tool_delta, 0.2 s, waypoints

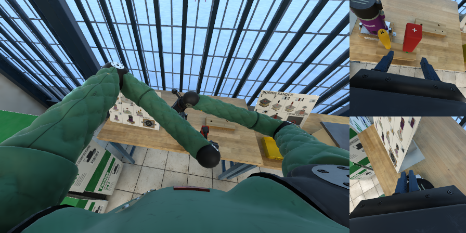R -32 592 511, -56 77 32, 49 0 87, 8. L 158 592 285, 16 74 65, 97 0 -24, 72. Base. Head -8 52. Camera 799, 0 79 61, 100 0 0

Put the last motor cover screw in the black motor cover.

R495500506500500500492 L500500500 B500500500
